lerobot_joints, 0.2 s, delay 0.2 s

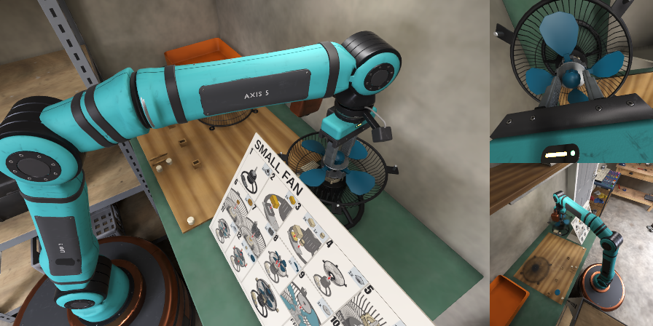R joints 20 15 73 0 91 -114, 768 -261 182, 0 0 -100, -100 -7 0, 43. Base. Camera 385 -523 637, 31 59 -74, 86 -51 -5
{"j1.pos": 20.2, "j2.pos": 15.5, "j3.pos": 73.1, "j4.pos": -0.1, "j5.pos": 91.0, "j6.pos": -114.0, "grip.pos": 39, "forward.pos": 0.0, "left.pos": 0.0, "turn_left.pos": 0.0}

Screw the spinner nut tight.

{"j1.pos": 20.2, "j2.pos": 15.6, "j3.pos": 72.9, "j4.pos": 0.1, "j5.pos": 91.2, "j6.pos": -159.7, "grip.pos": 39, "forward.pos": -0.1, "left.pos": 0.0, "turn_left.pos": 0.0}
